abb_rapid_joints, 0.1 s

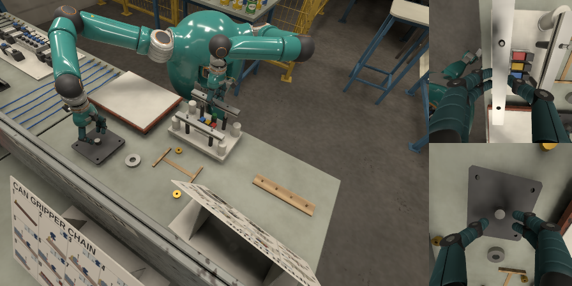R joints 94 123 -83 107 -72 77 39, 352 -543 73, -1 0 -100, -83 55 1, 40, tips 0 -29 146, 12 28 147, -12 28 147. L joints 131 32 -72 102 -69 93 50, 358 -69 165, -1 2 -100, 65 -76 -3, 18, tips 0 17 145, 12 -18 146, -12 -18 146. Torso joints 409. Base. Camera 993 -320 765, -57 24 -79, 29 95 8
T_ROB_R: MoveAbsJ [93.7,122.9,-82.6,107.4,-72.1,76.8,38.7], vmax, fine, tool0;
T_ROB_R: g_MoveTo 40.4;
T_ROB_R: Set_thumb [0.0,-29.4,145.8];
T_ROB_R: Set_index [11.5,28.3,147.0];
T_ROB_R: Set_middle [-11.5,27.9,146.7];
T_ROB_L: MoveAbsJ [130.6,32.0,-72.1,101.8,-69.1,93.0,50.5], vmax, fine, tool0;
T_ROB_L: g_MoveTo 17.8;
T_ROB_L: Set_thumb [0.0,17.0,144.6];
T_ROB_L: Set_index [11.5,-18.1,146.0];
T_ROB_L: Set_middle [-11.5,-17.9,146.1];
Set_torso [408.5];
Set_base [0.0,0.0,0.0];

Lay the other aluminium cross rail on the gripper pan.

T_ROB_R: Set_thumb [0.0,-29.5,145.8];
T_ROB_R: Set_index [11.5,28.4,147.0];
T_ROB_R: Set_middle [-11.5,28.0,146.6];
T_ROB_L: MoveAbsJ [130.5,31.9,-72.2,101.9,-69.3,92.8,50.6], vmax, fine, tool0;
T_ROB_L: g_MoveTo 3.4;
T_ROB_L: Set_thumb [0.0,-6.5,132.9];
T_ROB_L: Set_index [11.5,0.8,138.9];
T_ROB_L: Set_middle [-11.5,2.1,138.2];
Set_base [0.1,0.1,0.0];
